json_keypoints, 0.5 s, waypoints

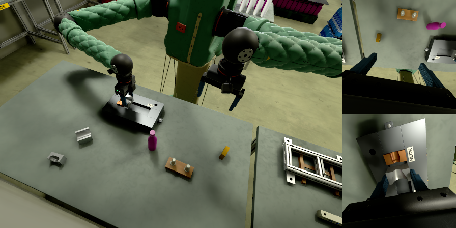R 648 -74 93, 0 0 -100, -99 -14 0, 56. L 641 331 325, 0 0 -100, 0 -100 0, 110. Base. Camera 1098 355 763, -57 -23 -79, -48 87 9
{"right": {"points": [648.2, -74.1, 213.5, 685.8, -68.1, 93.5, 610.9, -79.0, 93.4]}, "left": {"points": [641.7, 331.5, 445.4, 641.5, 266.3, 325.5, 641.3, 396.3, 325.3]}, "base": [0.0, 0.0, 0.000]}

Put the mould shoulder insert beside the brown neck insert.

{"right": {"points": [648.3, -78.6, 207.5, 680.9, -73.3, 87.6, 616.0, -82.7, 87.4]}, "left": {"points": [640.9, 331.5, 445.7, 641.0, 266.3, 325.8, 640.8, 396.3, 325.6]}, "base": [-0.5, 0.0, 0.000]}
